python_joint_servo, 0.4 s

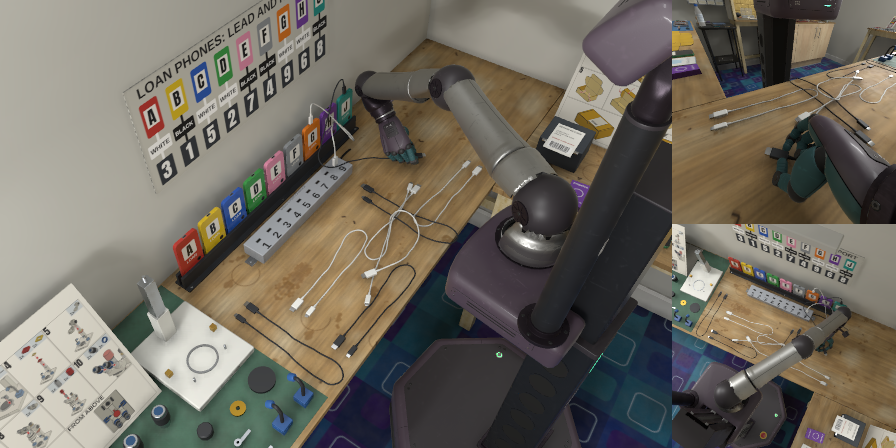R joints 24 86 16 36 -24 106 -140, 507 -227 14, -35 -40 -85, -75 66 0, 4, tips 18 33 106, 18 59 108, 6 44 66, -10 40 59, -21 41 54. Torso joints 685. Base. Camera -175 811 1168, 45 -47 -76, -72 -69 0
arm.servo_j([0.421, 1.507, 0.279, 0.628, -0.414, 1.855, -2.442])
arm.gripper.move(0.004)
arm.move_thumb(0.018, 0.033, 0.106)
arm.move_index(0.018, 0.059, 0.108)
arm.move_middle(0.006, 0.044, 0.066)
arm.move_ring(-0.010, 0.040, 0.059)
arm.move_little(-0.021, 0.041, 0.054)
torso.move(0.685)
base.move(0.000, 0.000, 0.000)

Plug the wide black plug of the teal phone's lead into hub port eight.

arm.servo_j([0.423, 1.482, 0.280, 0.642, -0.411, 1.868, -2.441])
arm.gripper.move(0.000)
arm.move_thumb(0.018, 0.035, 0.105)
arm.move_index(0.019, 0.056, 0.106)
arm.move_middle(0.006, 0.045, 0.064)
arm.move_ring(-0.010, 0.042, 0.057)
arm.move_little(-0.021, 0.041, 0.052)
